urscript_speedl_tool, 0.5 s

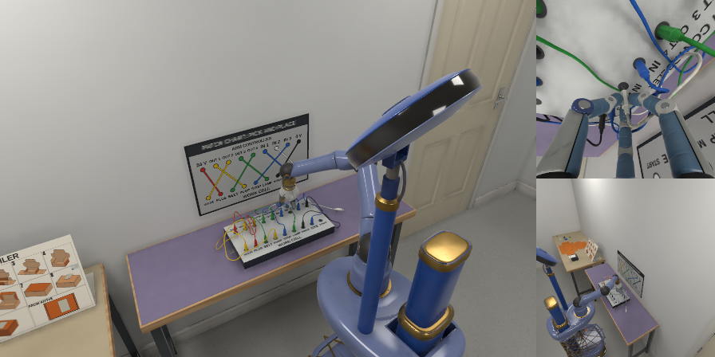R 46 1069 1308, 3 97 25, -45 -21 87, 9, tips 0 -13 146, 11 6 146, -10 5 146. Base. Camera 1157, -3 57 82, 100 6 0

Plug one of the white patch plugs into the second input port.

speedl(in_tool([0.002, -0.002, 0.011, 0.00, 0.00, 0.00]), a=5)
rq_move(255)
set_thumb([0.000, 0.000, 0.000])
set_index([0.000, 0.000, 0.000])
set_middle([0.000, 0.000, 0.000])
set_base([0.000, 0.000, 0.000])
